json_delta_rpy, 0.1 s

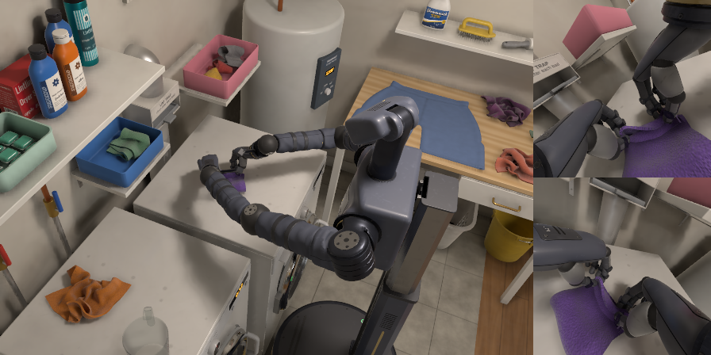R 563 -281 888, 14 19 -97, 82 -58 0, 3, tips 16 41 122, 21 58 125, 4 58 124, -13 55 122, -27 56 109. L 637 -242 890, 7 -35 -93, -49 80 -34, 3, tips 15 -40 123, 21 -57 125, 4 -58 125, -13 -53 121, -28 -55 110. Base. Camera 97 990 2224, 18 -68 -71, -95 -32 6

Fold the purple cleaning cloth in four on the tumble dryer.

{"right": {"position": {"x": 0.8, "y": -1.6, "z": -0.2}, "rotation": {"roll": -0.5, "pitch": -1.0, "yaw": 0.0}, "thumb": {"thumb_x": -0.5, "thumb_y": -4.8, "thumb_z": 1.0}, "index": {"index_x": 0.7, "index_y": 3.3, "index_z": 0.4}, "middle": {"middle_x": -0.5, "middle_y": 2.4, "middle_z": 1.2}, "ring": {"ring_x": 0.0, "ring_y": 3.0, "ring_z": 0.0}, "little": {"little_x": 0.0, "little_y": 3.2, "little_z": 0.0}}, "left": {"position": {"x": 0.6, "y": -1.1, "z": 1.1}, "rotation": {"roll": -0.5, "pitch": -0.1, "yaw": 0.0}, "grip": 0.00, "thumb": {"thumb_x": -0.3, "thumb_y": 4.8, "thumb_z": 1.5}, "index": {"index_x": -0.3, "index_y": -3.8, "index_z": 0.5}, "middle": {"middle_x": -0.2, "middle_y": -3.0, "middle_z": 0.5}, "ring": {"ring_x": 0.0, "ring_y": -3.5, "ring_z": 0.5}, "little": {"little_x": 0.0, "little_y": -3.0, "little_z": 0.0}}}
